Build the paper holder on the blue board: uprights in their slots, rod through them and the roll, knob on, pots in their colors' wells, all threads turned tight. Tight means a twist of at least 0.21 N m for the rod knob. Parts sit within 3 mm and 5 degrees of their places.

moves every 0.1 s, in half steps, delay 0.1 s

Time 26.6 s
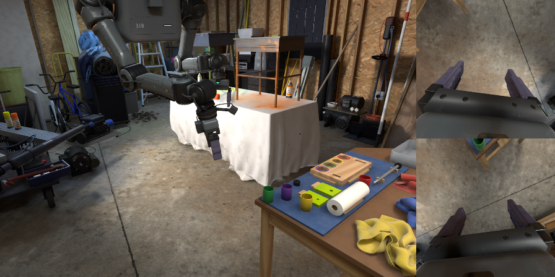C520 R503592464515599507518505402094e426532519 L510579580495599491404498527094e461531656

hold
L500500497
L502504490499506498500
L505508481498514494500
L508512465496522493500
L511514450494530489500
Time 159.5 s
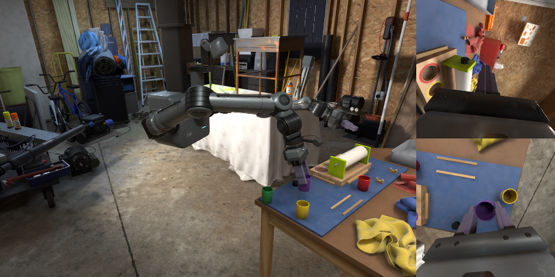C520 R589625461528594482446500416041e495553481 L676609557552526419516403479000e584607661

R549562455
R528564472
R514556486
R505540493
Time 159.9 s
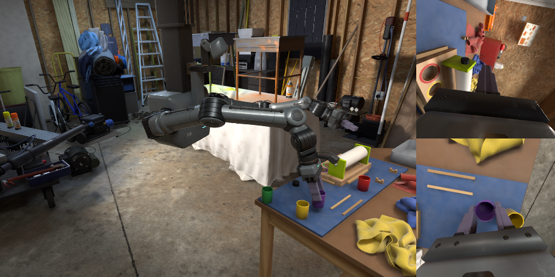C520 R596638455529594482446500416041e503564485 L676609557552526419516404479000e584607661

R500526497
hold
hold
hold
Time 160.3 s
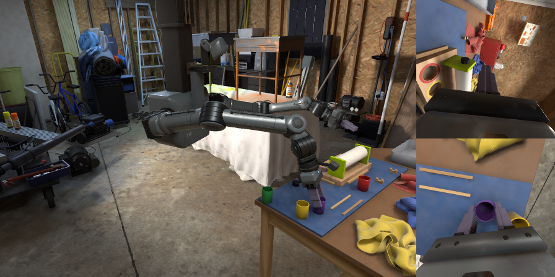C520 R596641454529594481446500416041e504565484 L676609557552526419516403479000e584607661

R500502500501500502513
hold
R498502501500500500500
hold
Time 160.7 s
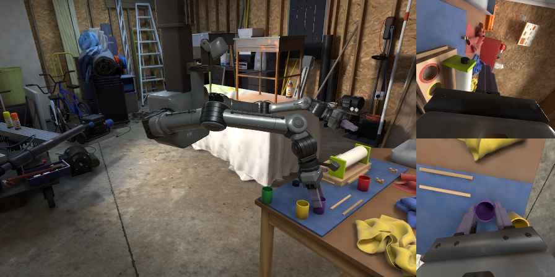C520 R596641454528594482446500416041e504565485 L676609557552526419516403479000e584607661

hold
hold
hold
hold
hold
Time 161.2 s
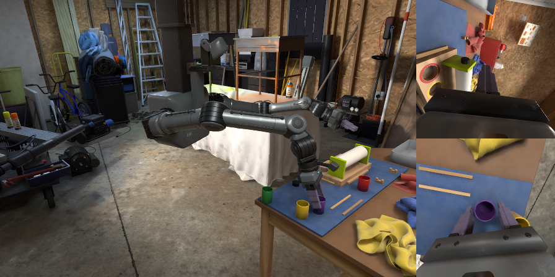C520 R596641454528594482446500416054e504566485 L676609557552526419516404479000e584607661

R498474501
R495448504
R494440505
R494452502
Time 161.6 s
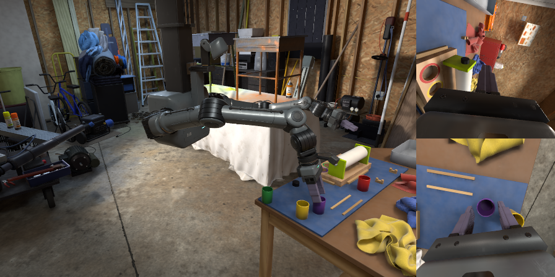C520 R595632455529594481446500416054e502561485 L676609557552526419516403479000e584607661

R497472503
hold
hold
hold
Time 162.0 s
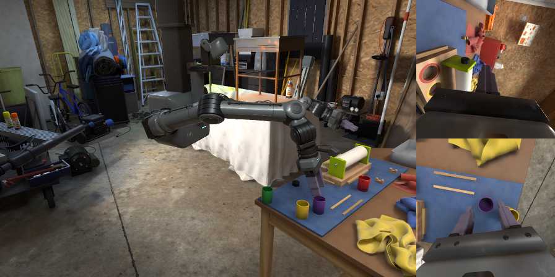C520 R595629455528594482446500416054e502559486 L676609557552526419516404479000e584607661

hold
Re501504494 L500502500e498498501
R500502500e499498493 Le498492501
Re498490491 Le497488503
Re499486493 Le497484503
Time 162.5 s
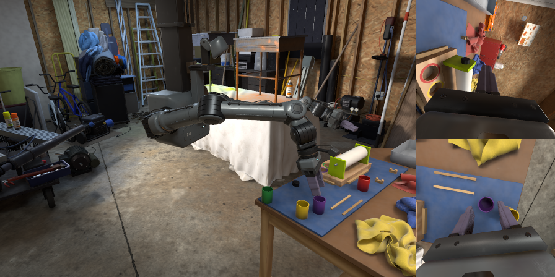C520 R595629455528594482446500416054e502558485 L676609557552526419516403479000e583606661

Re499482493 Le496480501
Re500480490 Le496480501
Re500482490 Le496478501
Re499484493 Le496480501
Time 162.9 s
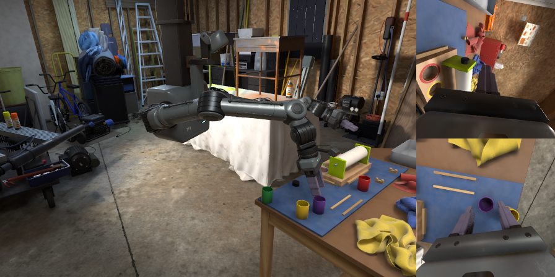C520 R595629455528594482446500416054e502554483 L676609557552526419516404479000e582601661

R499500498e499484496 Le497484500
R500498500e499488496 L500500500e497488500
R500498500e500494497 Le500492500
hold
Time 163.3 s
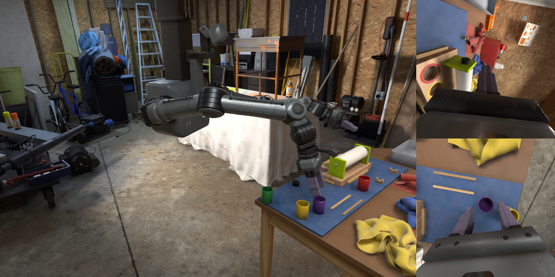C520 R595629455528594482446500416054e502552482 L676609557552526419516403479000e582598661

hold
hold
hold
R497496528505506503492
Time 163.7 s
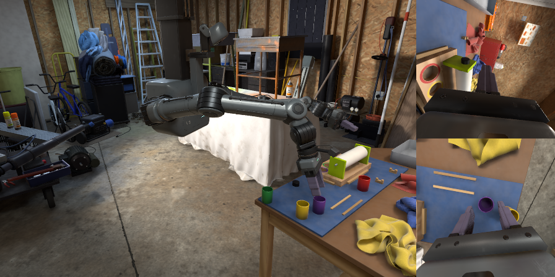C520 R595629455528594482446500416054e502552482 L676609557552526419516404479000e582598662

R496494558509512508500
R494498585514518511500 L500500500
R491508603517522514500
R488520608517522517500
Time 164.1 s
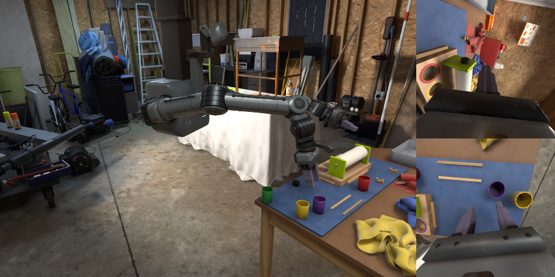C520 R593629473519598488436503424046e507551488 L676609557552526419516403479000e582598661

R489528607515522519500
R490538604515522519500e536518556
R489542594514520517500e530516553
R492536569510516512500
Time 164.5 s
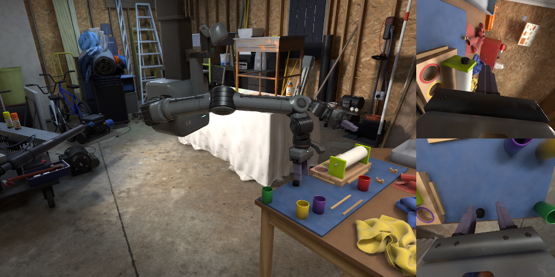C520 R590637495504600497424501436046e514555500 L676609557552526419516404479000e582598661

R495528545506512508500
R498516523504506505500
hold
hold
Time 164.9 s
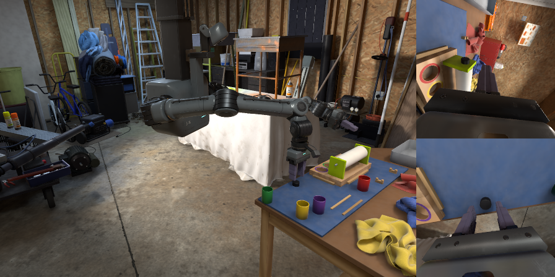C520 R590641501500600500420500440046e516558504 L676609557552526419516404479000e582598661

hold
hold
R498518501
R498536501498498501500
R498542501
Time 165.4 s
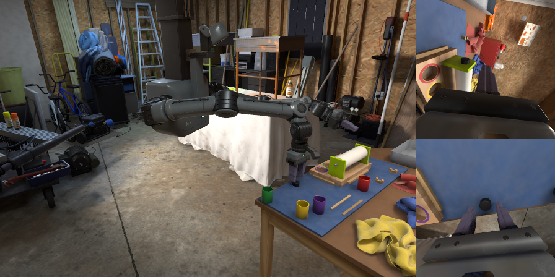C520 R589645501499600500420499439046e516560504 L676609557552526419516403479000e582598661

R501534502
R502520499
R502504499
hold
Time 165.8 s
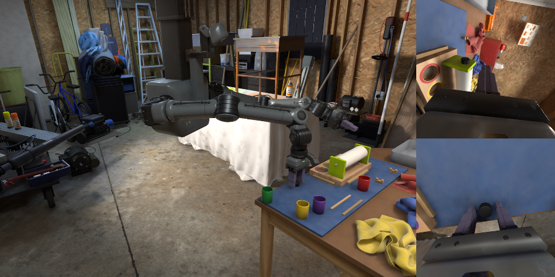C520 R590649501499600500421499439046e517563504 L676609557552526419516404479000e582598661

hold
R500500500500500500460
R500500500500500500460
R500500500500500500460
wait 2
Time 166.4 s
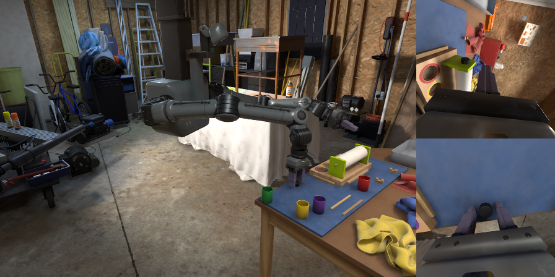C520 R590649502499600500421499439035e517563504 L676609557552526419516404479000e582598661

R500500500500500500466
hold
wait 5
R500474500 L500494500
R500444500 L500490500
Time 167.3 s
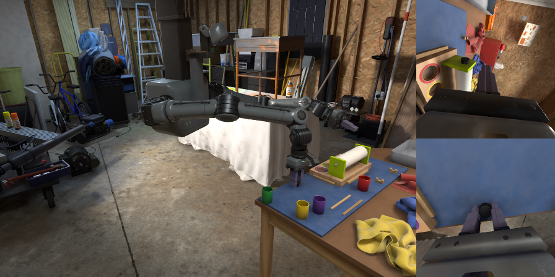C520 R589649502499600500421499439029e517562504 L676609557552526419516404479000e582598661

R502416499e488442502 L500490500
R500402500e488432510
R500398500500500500500e488430520
R498402501e490438526
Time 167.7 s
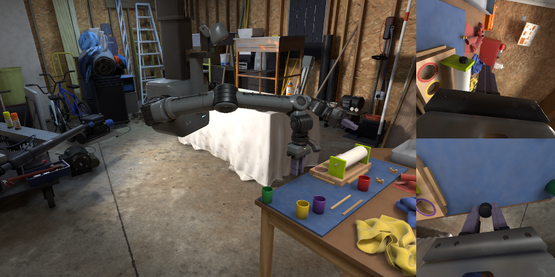C520 R590630501500600500421500439029e514548506 L676607557552526419516403479000e582597662

R498422501e490450526
R500446500e494468521
R500474500e497484513
R500492500
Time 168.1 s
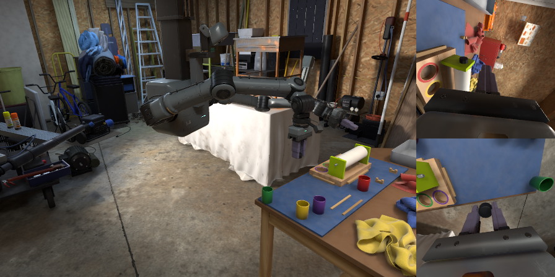C520 R590614502500600500421500439029e513540510 L676607557552526419516404479000e582597662

R500500500
hold
B500500502
B500500512
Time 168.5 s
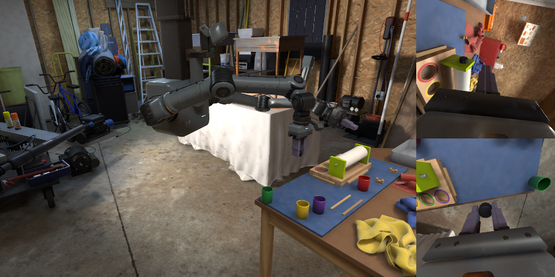C520 R590614502500600500421500439029e513540511 L676607557552526419516404479000e582597662

B500500527
B500500540
B500500543
B500500534
